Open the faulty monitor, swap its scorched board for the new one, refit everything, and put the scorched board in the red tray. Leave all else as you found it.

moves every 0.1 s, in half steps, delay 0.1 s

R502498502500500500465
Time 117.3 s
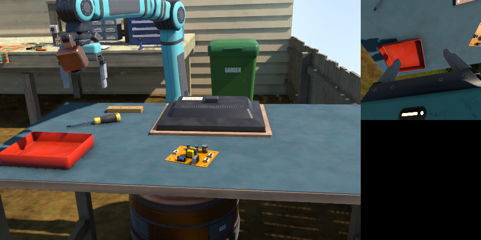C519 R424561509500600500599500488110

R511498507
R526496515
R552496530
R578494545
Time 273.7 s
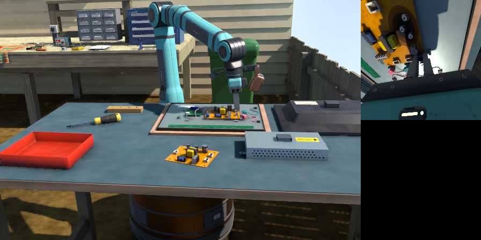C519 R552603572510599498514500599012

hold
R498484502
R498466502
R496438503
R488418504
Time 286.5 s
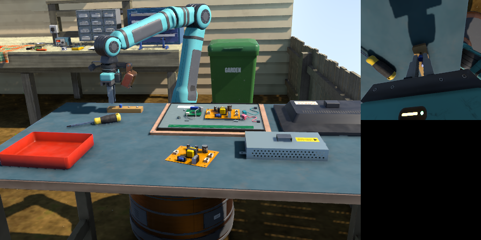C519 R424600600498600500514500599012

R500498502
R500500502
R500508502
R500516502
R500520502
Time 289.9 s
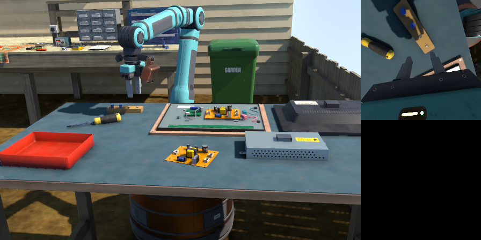C519 R455590590498600502555500584046

R650494452498560497500
R652494451498560497500
R654494452497560497500
R655494450497562497500
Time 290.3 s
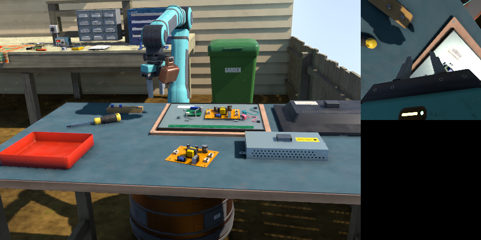C519 R478589582498600501579500562046

R656496450497562498500
R657494451497562498500
R659494450497562496500
R658494449499562497500
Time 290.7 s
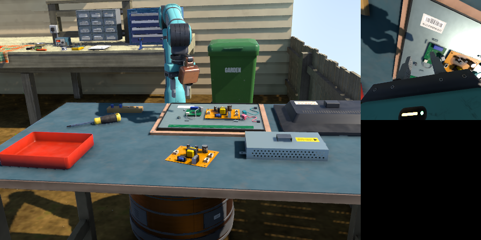C519 R502589574499600501595501532046

R654494451499562497500
R648496452499560498500
R634502459498554498500
R611514466498544498500
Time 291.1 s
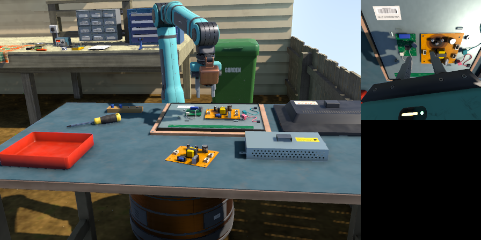C519 R526588566499600500600501500046

R582526476498532498500
R549532487
R523530494
hold
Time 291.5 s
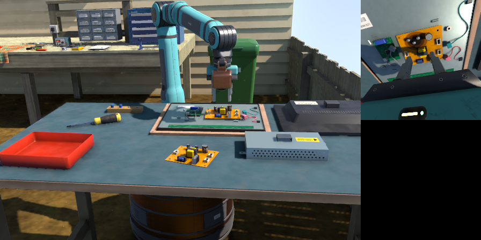C519 R536592563500600500599500486046

hold
hold
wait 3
R498498502
hold
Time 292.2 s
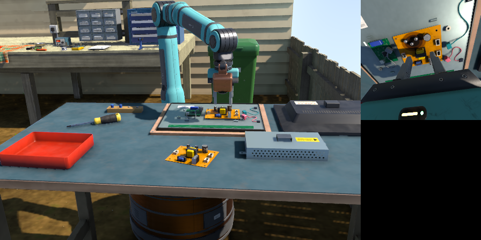C519 R536594563500600500599500486046

hold
R498514502
R498530502
R498542502
R498540502
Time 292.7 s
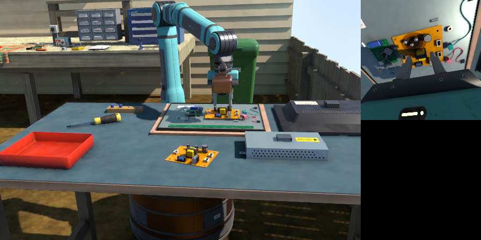C519 R536598563500600500599500486046

R498528502
hold
hold
hold
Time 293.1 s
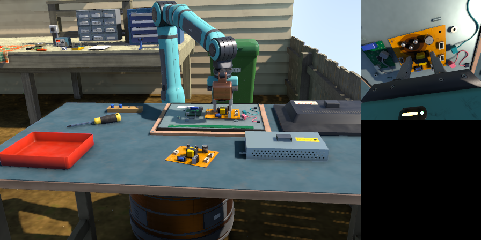C519 R536601563500600500599500486046

hold
R500498502500500500460
R500498502500500500460
R500498502500500500460
hold
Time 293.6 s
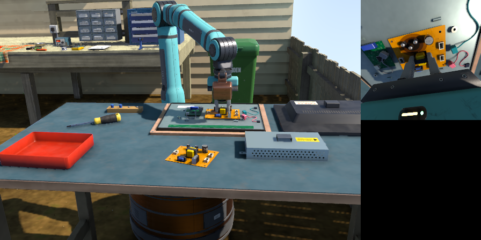C519 R536601563500600500599500486031

R498492502
R498482502
R498466502
R498450502
R487432496
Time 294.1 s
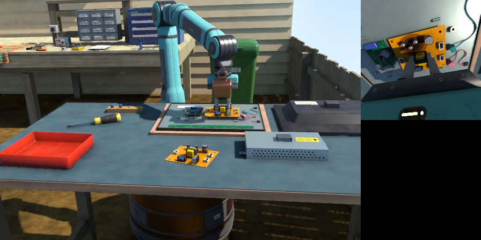C519 R536598563500600500599500486031

R466418487
R433424469
R396448452500502500500
R370474437
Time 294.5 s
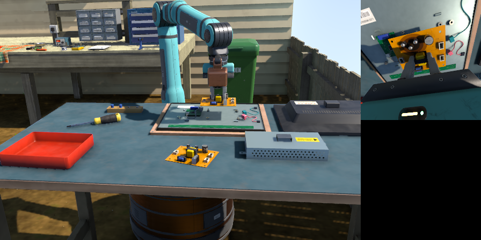C519 R528587559501600500599499486031

R355492429
R348498429
R344502428
R344502428500502502500
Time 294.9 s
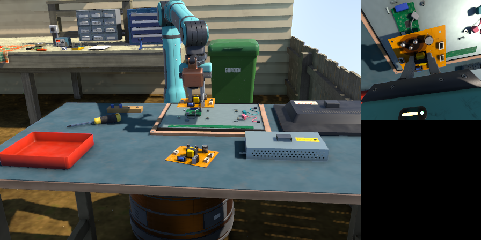C519 R505586547501600500599499485031

R344502428
R344502428
R345502427
R345502427
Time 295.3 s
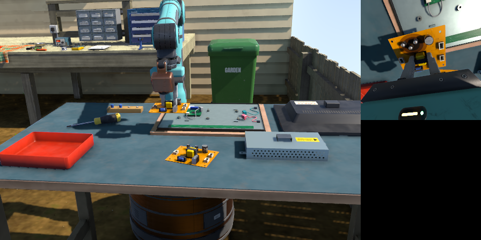C519 R481586536501600500599499484031

R345502427
R345502427498502502500
R345504427
R344504426
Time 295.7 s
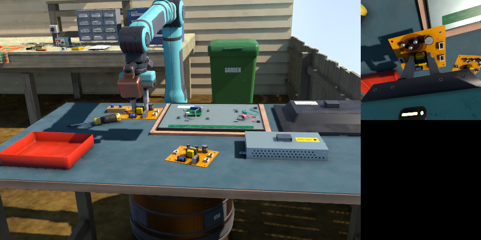C519 R456587524501600500599499484031

R346502426
R346502426
R346502426500502502500
R346502426
